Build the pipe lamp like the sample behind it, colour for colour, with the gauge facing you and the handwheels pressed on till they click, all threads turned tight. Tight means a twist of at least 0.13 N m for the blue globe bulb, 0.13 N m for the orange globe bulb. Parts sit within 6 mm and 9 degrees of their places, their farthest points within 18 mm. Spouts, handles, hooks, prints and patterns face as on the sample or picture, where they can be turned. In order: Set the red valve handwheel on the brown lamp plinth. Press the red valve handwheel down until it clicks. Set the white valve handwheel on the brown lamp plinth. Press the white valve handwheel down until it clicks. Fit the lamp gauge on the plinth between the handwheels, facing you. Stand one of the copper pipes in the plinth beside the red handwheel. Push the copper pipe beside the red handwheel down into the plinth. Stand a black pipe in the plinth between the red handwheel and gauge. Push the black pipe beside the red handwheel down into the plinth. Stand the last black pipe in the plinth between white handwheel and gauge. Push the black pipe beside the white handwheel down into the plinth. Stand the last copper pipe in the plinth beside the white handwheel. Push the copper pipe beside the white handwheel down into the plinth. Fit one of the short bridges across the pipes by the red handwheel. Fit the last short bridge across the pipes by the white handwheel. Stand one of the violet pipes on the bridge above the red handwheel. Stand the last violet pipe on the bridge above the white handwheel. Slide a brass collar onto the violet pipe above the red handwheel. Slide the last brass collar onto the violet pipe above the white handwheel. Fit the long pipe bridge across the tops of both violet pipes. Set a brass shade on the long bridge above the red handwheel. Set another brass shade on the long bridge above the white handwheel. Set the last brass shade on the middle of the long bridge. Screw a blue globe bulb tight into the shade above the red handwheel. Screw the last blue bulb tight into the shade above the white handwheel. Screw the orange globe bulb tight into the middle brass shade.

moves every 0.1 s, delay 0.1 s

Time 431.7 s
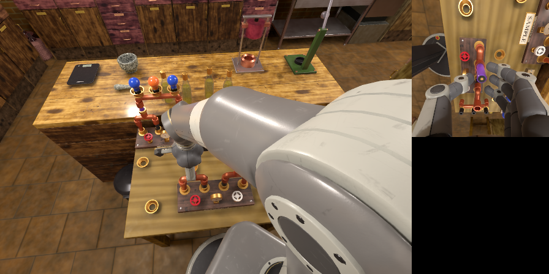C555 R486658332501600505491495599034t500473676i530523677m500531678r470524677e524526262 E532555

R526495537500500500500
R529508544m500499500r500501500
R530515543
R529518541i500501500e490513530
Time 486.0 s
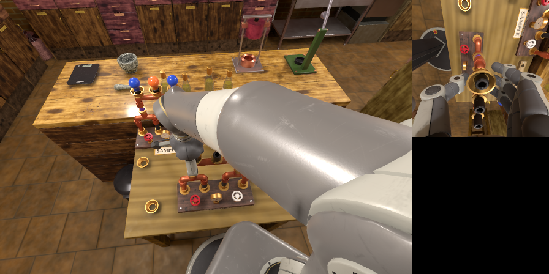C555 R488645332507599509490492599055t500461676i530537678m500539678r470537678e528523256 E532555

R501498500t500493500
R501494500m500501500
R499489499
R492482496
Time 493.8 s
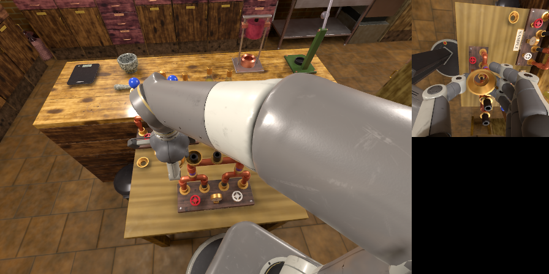C555 R482632324498600505490495599038t500470676i530526678m500531678r470527677e540521250 E532555

R551498514m500495499r500499500
R550498514501500499500t500502500i500501500m500496499r500501500
R550499514t500501500
R551500514m500497499
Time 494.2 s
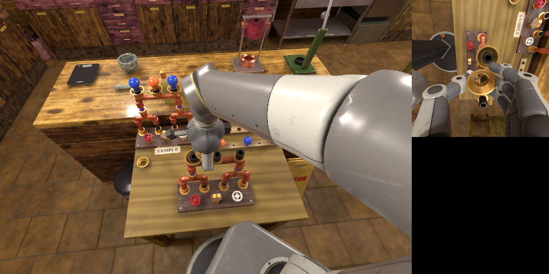C555 R502631330499600505490495599037t500470676i530526678m500531678r470526677e545520247 E532555

R550501514t500501500i500501500
R544504512r500501500
R535507510501501499500
R522508507
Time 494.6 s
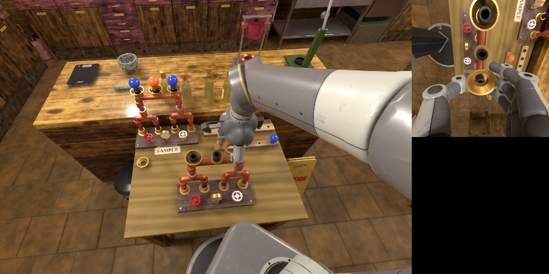C555 R525633336499600506490494599038t500469676i530527678m500531678r470527678e548520246 E532555

R512508503m500496499
Rt500502499i500499500r500499500
R501501500501500500500t500503499m500495499
hold
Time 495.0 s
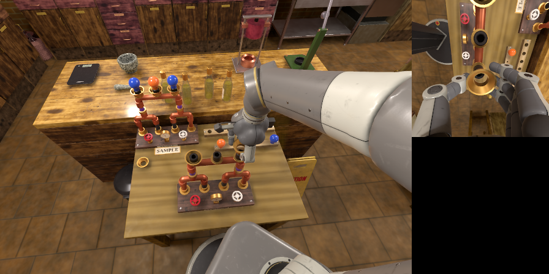C555 R530635337499600506491494599038t500469676i530527678m500531678r470527678e548520247 E532555

hold
R499504499m500496499
R499508497500500501500t500502500
R500509497
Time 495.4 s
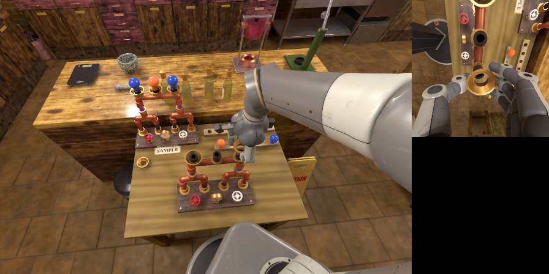C555 R530636337499600507491493599038t500469676i530526678m500531678r470526677e548520247 E532555

R501509498
R500509500t500502500i500501500
R500510500t500501500m500497500r500501501
R500511500
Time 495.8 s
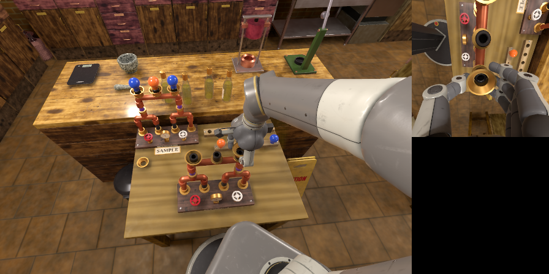C555 R530641336498600507491493599038t500469676i530526678m500531678r470526678e547521249 E532555

R500511499r500501500
R500510500
R500509500
Rt500501500
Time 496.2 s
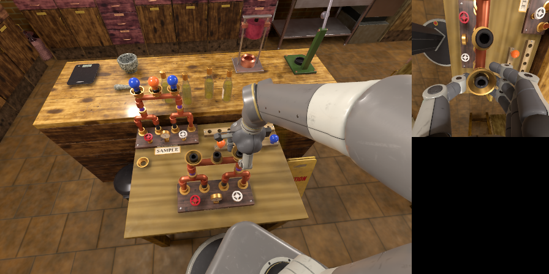C555 R530646336498600507491493599038t500469676i530527678m500531679r470527678e545521252 E532555

hold
Rm500498499
Ri500501500
hold
Rt500501500i500500501m500499500
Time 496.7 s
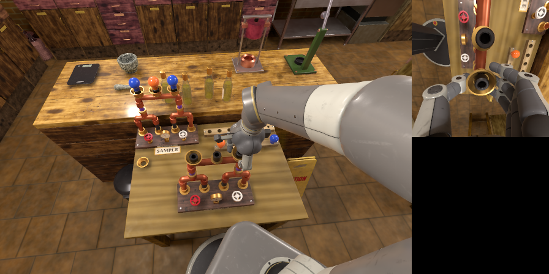C555 R530646336498600507491493599039t500469676i530528678m500531678r470528678e545521252 E532555

R500499500t500499500i500501500m500501500r500501500
Rt500498500i500502500m500502500r500503500
R500498500t500496500i500503499m500504500r500504500
Rt500495500i500505500m500505500r500505500
R500498500t500489500i500512500m500511500r500512500
Rt500486499i500516500m500512499r500515500
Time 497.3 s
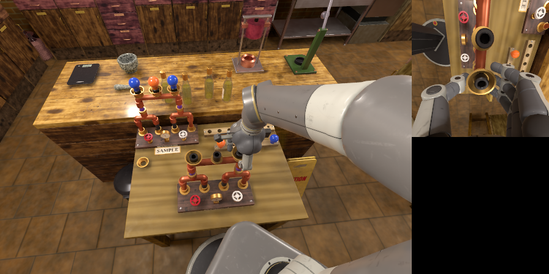C555 R530646336498600507491493599045t500465676i530531678m500534679r470531678e546521251 E532555

R500499500
R500498500t500493500m500505500
R500497500
R500494500
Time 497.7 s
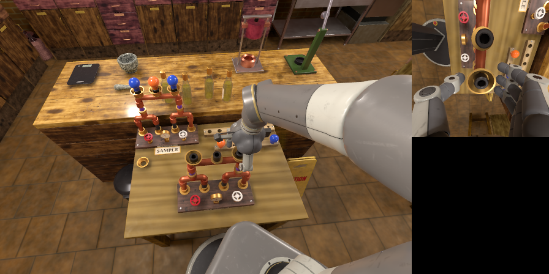C555 R530645336498600507491493599069t500453676i530545678m500546678r470545678e546521251 E532555

R500488500t500499500
R499477500
R495468501
R482466505
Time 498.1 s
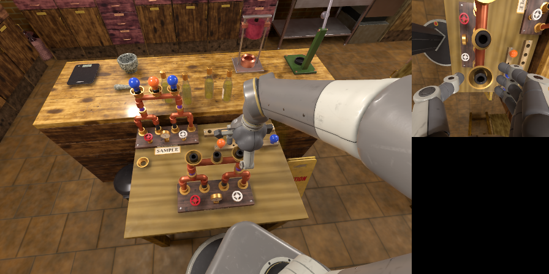C555 R530639336498600507491493599072t500452676i530546678m500547678r470546678e548520247 E532555

R468469509499500500500
R457480512
R452491514499500499500
R449500514
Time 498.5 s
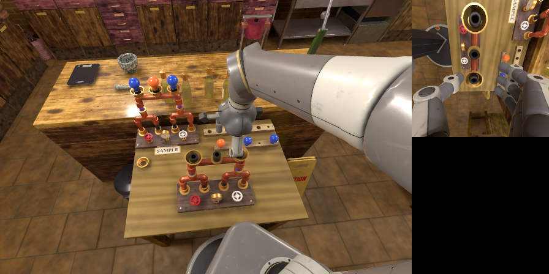C555 R514626341498600506491493599072t500451676i530546678m500547678r470546678e544521251 E532555

R449505514499500500500e472506524
R450507514e469508523
R449507513500499501500
R450508513
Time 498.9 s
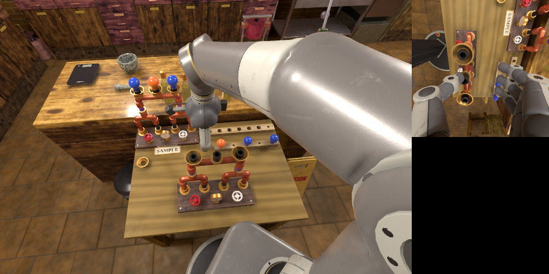C555 R492627347500600505491495599072t500451676i530546678m500547678r470546678e531524262 E532555

R451508514500500501500
R451507514
R451507514
R450508514500500501500
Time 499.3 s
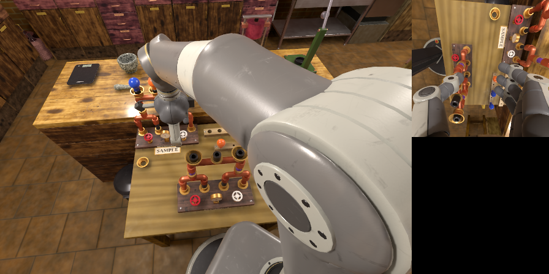C555 R472630353499600504490496599072t500451676i530546678m500547678r470546678e521529269 E532555

R451508514
R451508514500500500500e466524518
R451508513
R451511513500500501500
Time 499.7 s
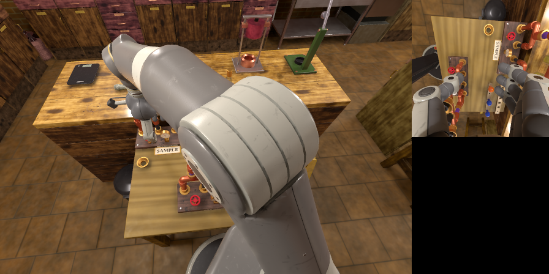C555 R447635360500600503491497600072t500451676i530546678m500547678r470546678e502542281 E532555

R453516514
R458523513500500501500
R462531511
R469538510500500501500
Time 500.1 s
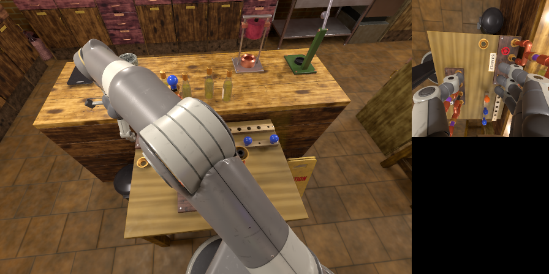C555 R429641365500600502491498600072t500451676i530546678m500547678r470546678e492555289 E532555

R476544508
R483548506500500501500
R489550504
R496551503
